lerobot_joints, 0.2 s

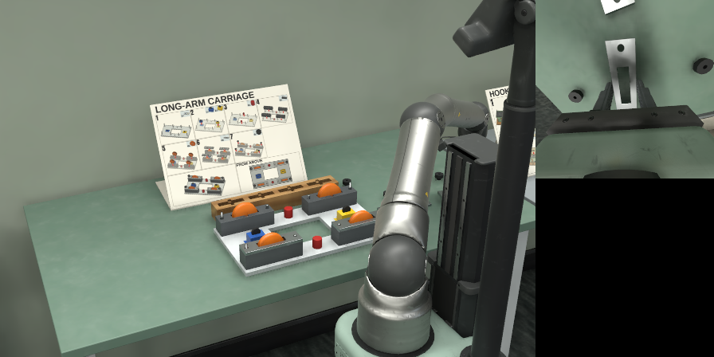R joints 128 61 -27 55 26 69 42, -486 -446 30, 0 0 -100, -24 -97 0, 41. Torso joints 466. Base. Camera 704 950 959, -35 -82 -45, -92 40 -3
{"j1.pos": 127.7, "j2.pos": 61.0, "j3.pos": -27.4, "j4.pos": 55.1, "j5.pos": 25.7, "j6.pos": 68.7, "j7.pos": 42.1, "grip.pos": 38, "t1.pos": 465.9, "forward.pos": 0.0, "left.pos": 0.0, "turn_left.pos": 0.0}

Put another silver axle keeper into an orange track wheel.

{"j1.pos": 123.4, "j2.pos": 55.7, "j3.pos": -27.9, "j4.pos": 61.8, "j5.pos": 24.8, "j6.pos": 67.7, "j7.pos": 42.4, "grip.pos": 28, "t1.pos": 465.9, "forward.pos": 0.1, "left.pos": 0.0, "turn_left.pos": 0.0}
